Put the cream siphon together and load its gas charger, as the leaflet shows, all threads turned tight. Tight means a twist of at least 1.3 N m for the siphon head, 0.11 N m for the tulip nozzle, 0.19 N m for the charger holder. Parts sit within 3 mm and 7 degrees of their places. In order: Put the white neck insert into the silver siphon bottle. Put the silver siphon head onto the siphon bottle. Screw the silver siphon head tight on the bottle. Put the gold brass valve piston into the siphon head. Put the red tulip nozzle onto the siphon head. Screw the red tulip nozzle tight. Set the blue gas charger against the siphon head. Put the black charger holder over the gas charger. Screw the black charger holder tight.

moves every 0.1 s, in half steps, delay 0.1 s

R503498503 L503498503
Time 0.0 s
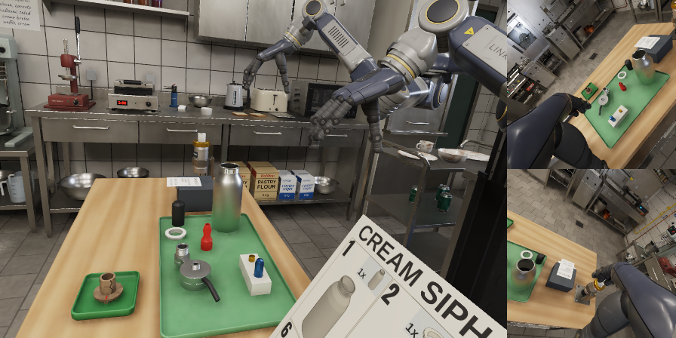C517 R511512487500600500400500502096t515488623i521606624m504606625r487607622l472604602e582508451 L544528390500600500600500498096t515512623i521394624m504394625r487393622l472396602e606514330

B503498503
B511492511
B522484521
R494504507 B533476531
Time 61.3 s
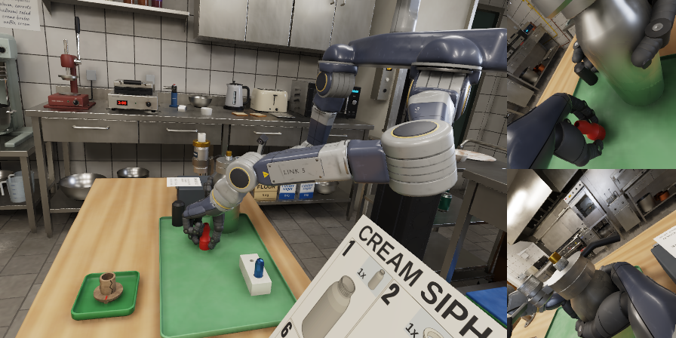C517 R489576439501518402400498499061t515511624i521592626m505583625r487589621l473597606e563575551 L480600417500600500583500444022t515470624i524433625m507434624r490460565l479461559e563524361

Lt501495499i500503499m500501500r500500501
Lt502482494i499507497m499505497r500500497l500500498
Lt503474490i498511496m499509495
Lr500500497l501500497
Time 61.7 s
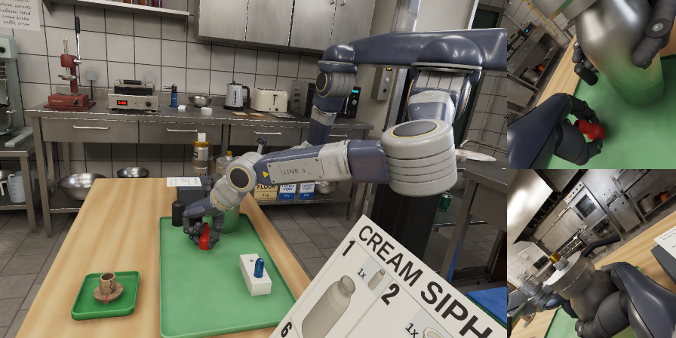C517 R489576439501518402400498498061t516511624i521592626m505583625r487589621l472597606e563575551 L480600417500600500583500444019t515469623i524434625m506435624r490460564l479461558e563524361

Lt503476491i498514496m500511496r500500497l501500497
Lt503475490i498516495m500513495r500500497
Rt498525497l502489504 Lm500512495r500500497l500500498
L502484499500492500500t502477492i497514496m500511496r500500497l500500498
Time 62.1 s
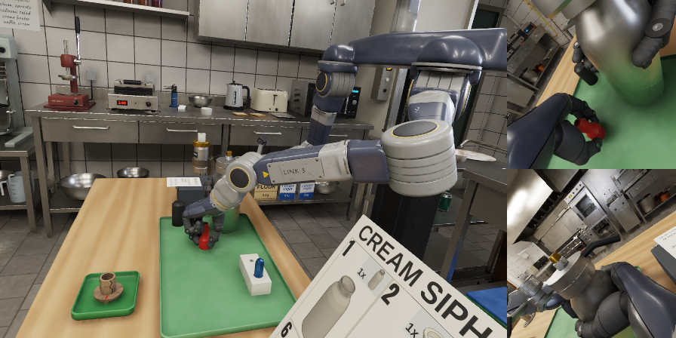C517 R489576439501518402400498498061t516511624i521592626m505583625r487589621l472597606e563575551 L480600417500600500583500444018t516468623i525434625m506436624r490460561l479461555e563524361

L502458499500480500500t502479492i497512496m500509496l500499498
L503434503500466500500t502480493m500509497r500499498l500499498e503468490
L504422505500450500500t502482494i498511497m499508497e507496495
L503416503500438500500t502483494r499499499l500499499e500502500
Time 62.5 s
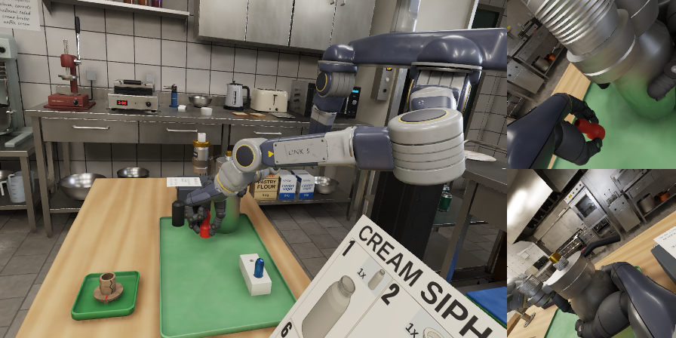C517 R489576439501518402400498499061t516512624i521592626m505583625r487589621l473597606e563575551 L480589417500600500592500461018t515468623i524434625m506436624r491459558l479460552e563519359

L502410506500426500500i499510497m500507497r499499499e476488511
L502404510500416500500t501484495l500499499e451472524
L504404516498410501500e430462541
L507404519497406499500r500499499e416452557
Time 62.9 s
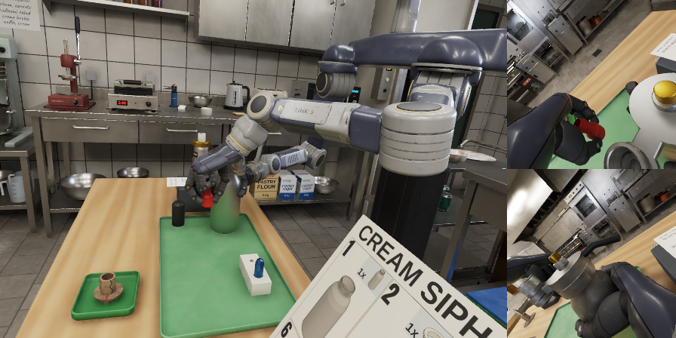C517 R489576439501518402400498499061t516512624i521592626m505583625r487589621l473597606e563575551 L480570418500600501598500518019t515469623i524434625m506436624r490459557l478459551e560517361

L509406524499406498500e412452573
L512410532499406498500e411442588
L517416547499406498500t502482494r500499499e420408602
L520424561499408498500e434386616
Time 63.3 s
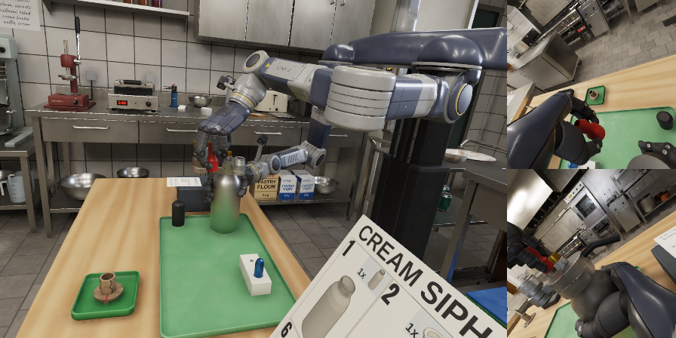C517 R489576439501518402400498499061t516512624i521592626m505583625r487589621l473597606e563574551 L482550424499600500563500578019t515469623i524435625m506436624r490458556l478459551e542506375

L523448573499414496500e452396622
L527478579499422496500e469414623
L524504570499438498500e481446603
L519520551500454500500e487480575
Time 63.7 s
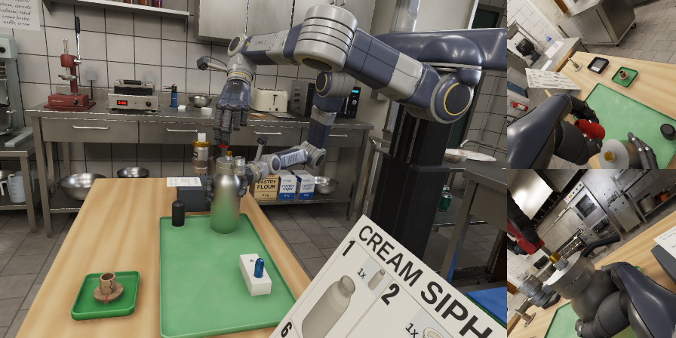C517 R489576439501518402400498498061t516512624i521592626m505583625r487589621l473597606e563575551 L487541440500600499506501600019t515469623i524435625m506436624r490457556l478459551e531484400

L512520527502474499500e493498539
Le497500514
L504500499502498499500
hold
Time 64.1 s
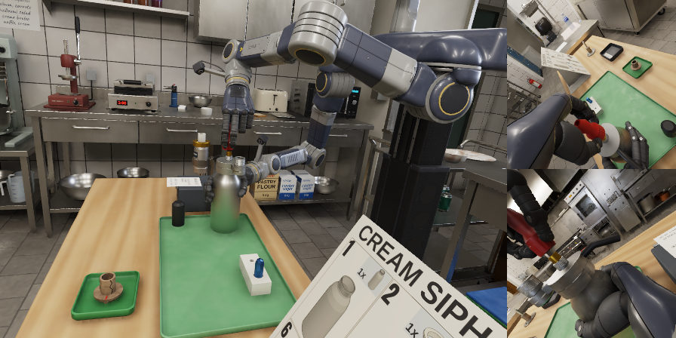C517 R490576439501518402400498498061t516512624i521592626m505583625r487589621l473597606e563575551 L488544445500600500490500599019t515469623i524434625m506436624r490457556l478459551e529482411

L502500499
hold
L505504502499502503500
L508508505497500503500e502492510
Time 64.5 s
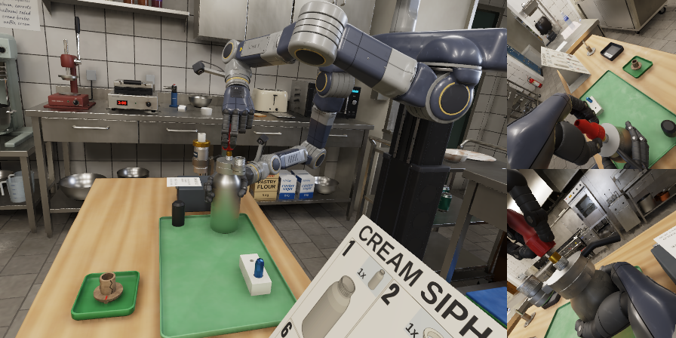C517 R490576439501518402400498498061t516512624i521592626m505583625r487589621l473597606e563575551 L488544445500600500489500599019t515469623i524434625m506436624r490457556l478459551e529482411

L508516504496500501500e500494513
L504520500e499498509
L502524499e500500504
L502522499e500500506
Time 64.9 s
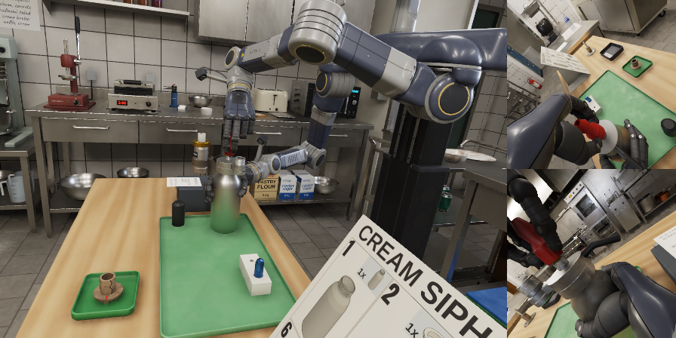C517 R490576439501518402400498498061t516512624i521592626m505583625r487589621l473597606e563575551 L489549446499600498490502599019t515469623i524434625m506436624r490457556l478459551e529481412

L504514499500504500500e501496504
L504504499500512500500e506486498
L501502497502530499500t503481493i498511496m500508497
L500502496502550499500
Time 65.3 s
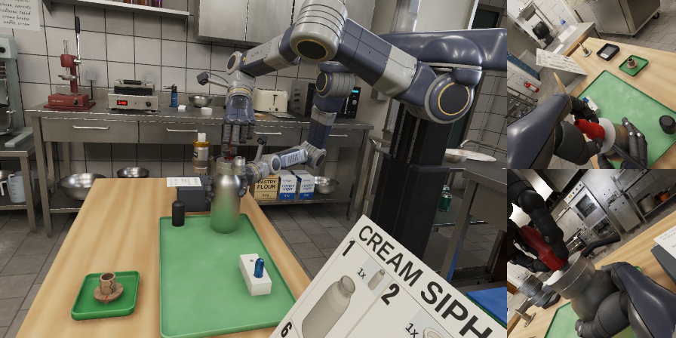C517 R490576439501518402400498498061t516512624i521592626m505583625r487589621l473597606e563575551 L489551446499600498496502600018t515469623i524435625m506436624r490457556l478459551e530479413

L500502494502574499500t502479493i498512497
L500502494501592497500t502477492i498513497m499509497
L500504494501600497500t503476491e525508412
L500504496501604497500t503478492i498512496e527538394
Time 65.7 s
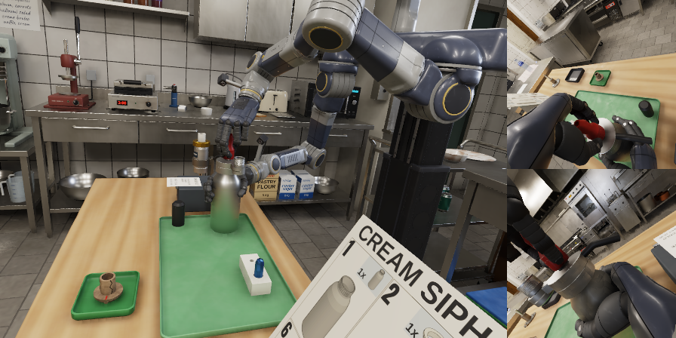C517 R490576439501518402400498498061t516512624i521592626m505583625r487589621l473597606e563575551 L489551445500600499552501585018t516469623i524435625m506437624r490457556l478459551e533475404

L499502496502604499500t502480493i498510497m500507498
L499502498501602502500t502482494m500505498
L502502499501602502500t501482494i498509497
L503504501500602500500t501483495i498508498e557524419
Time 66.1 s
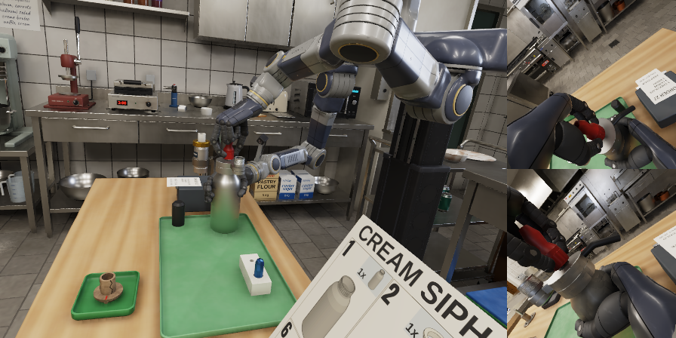C517 R489576439501518402400498498061t516512624i521592626m505583625r487589621l473597606e563575551 L489551445500600500597500525018t516469624i524435625m506437624r490457556l478459551e542480383

L503502501500594500500t501484495m501504499
L503502501503584501500t501483495
L501502502503578501500m500505498e528542462
L501502502500576500500
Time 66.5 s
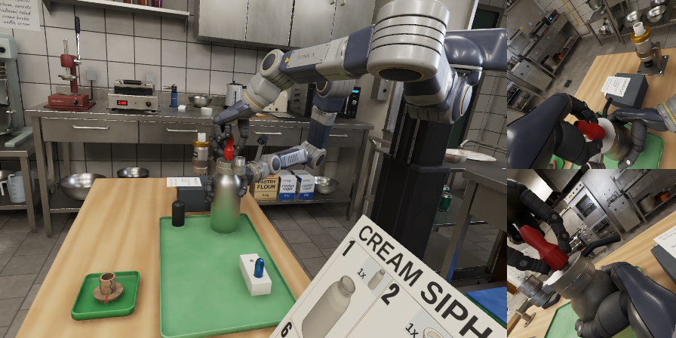C517 R490576439501518402400498498061t516512624i521592626m505583625r487589621l473597606e563575551 L489551445500600500591500459019t515469624i523435625m506436624r490457556l478459551e552486368

L501502504500574500500
L503502503502576499500e493562494
L503502501502580499500
L503502503502586499500e467560521
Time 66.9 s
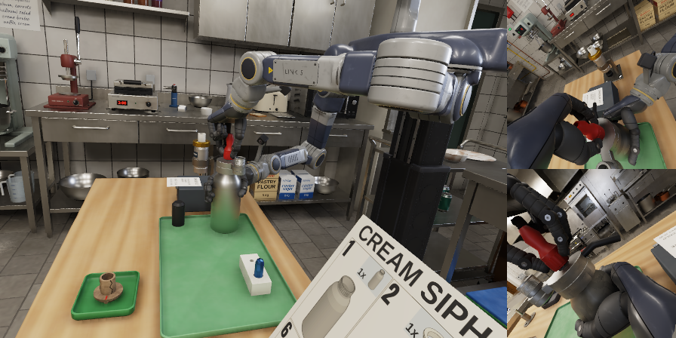C517 R490576439501518402400498498061t516512624i521592626m505583625r487589621l473597606e563575551 L489551445500600499555499416019t515469624i523435625m506436624r490457556l478459551e554497364

L503502503500594500500
L503502503500602500500e442530558
L505502502500604500500
L505500502502600499500e437500579
